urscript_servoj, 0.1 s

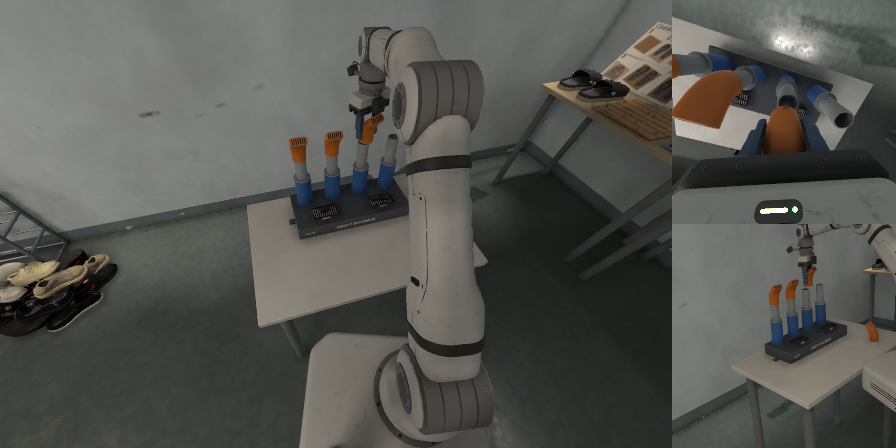R joints -9 40 63 0 78 -32, 703 106 312, -1 0 -100, 66 -75 -1, 48. Torso joints 448. Base. Camera 0 155 753, 61 4 -79, 6 -100 0
servoj([-0.1625, 0.6921, 1.1050, 0.0045, 1.3562, -0.5576])
rq_move(143)
set_torso([0.448])
set_base([0.000, 0.000, 0.0000])

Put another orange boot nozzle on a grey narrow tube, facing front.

servoj([-0.1678, 0.7579, 1.0132, 0.0047, 1.3739, -0.4737])
rq_move(152)
